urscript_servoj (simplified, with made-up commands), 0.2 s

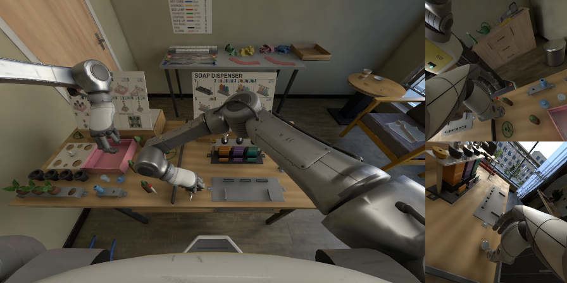R joints 87 -3 -100 76 -85 100 12, 380 100 82, 0 0 -100, -11 -99 0, 50, tips 13 18 134, 25 84 135, 7 83 135, -11 44 71. L joints 101 77 -122 94 -48 90 30, 464 370 272, 0 0 -100, 98 20 0, 41, tips 14 -22 134, 26 -79 136, 6 -79 135, -11 -43 71. Torso joints 790. Base. Head 0 50. Camera 133 4 684, 64 0 -77, 0 -100 0
right: servoj([1.5142, -0.0501, -1.7384, 1.3240, -1.4865, 1.7462, 0.2054])
right: rq_move(133)
right: set_thumb([0.013, 0.018, 0.134])
right: set_index([0.025, 0.084, 0.135])
right: set_middle([0.007, 0.083, 0.135])
right: set_ring([-0.011, 0.044, 0.071])
left: servoj([1.7600, 1.3363, -2.1291, 1.6400, -0.8366, 1.5741, 0.5292])
left: rq_move(154)
left: set_thumb([0.014, -0.022, 0.134])
left: set_index([0.026, -0.079, 0.136])
left: set_middle([0.006, -0.079, 0.135])
left: set_ring([-0.011, -0.043, 0.071])
set_torso([0.790])
set_base([0.000, 0.000, 0.0000])
set_head([0.0008, 0.8736])

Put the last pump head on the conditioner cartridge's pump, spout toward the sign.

right: servoj([1.4607, -0.0572, -1.7249, 1.3022, -1.5457, 1.7643, 0.2012])
right: rq_move(147)
right: set_thumb([0.013, 0.026, 0.134])
right: set_index([0.025, 0.080, 0.135])
right: set_middle([0.007, 0.080, 0.135])
left: servoj([1.7588, 1.3353, -2.1293, 1.6401, -0.8367, 1.5726, 0.5295])
left: rq_move(153)
left: set_thumb([0.014, -0.021, 0.134])
set_torso([0.791])
set_base([0.000, 0.000, -0.0002])
set_head([0.0024, 0.8732])
